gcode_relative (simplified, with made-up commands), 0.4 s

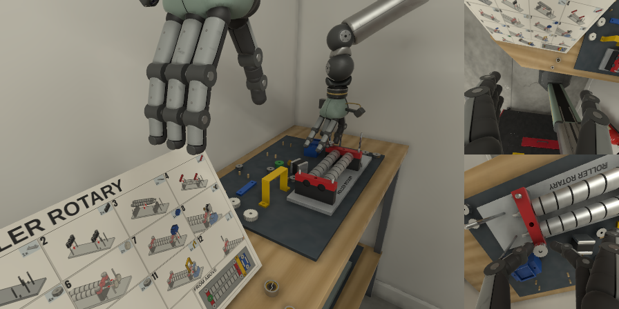R 437 -377 107, 0 0 -100, 34 94 0, 26, tips 0 -23 145, 23 101 131, 0 22 147, -23 101 130. L 397 258 393, 1 0 -100, 0 -100 0, 126, tips 0 76 145, 23 -74 147, 0 -74 147, -23 -74 147. Base. Camera 228 489 473, 52 -74 -43, -83 -55 -6

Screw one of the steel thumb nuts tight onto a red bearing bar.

T1 G91 G1 X6.4 Y-2.2 Z0.8 A0.0 B0.0 C0.0 S27.4
T1 M100 (thumb) 0.0 -1.2 -0.1
T2 G91 G1 X0.5 Y-0.9 Z0.0
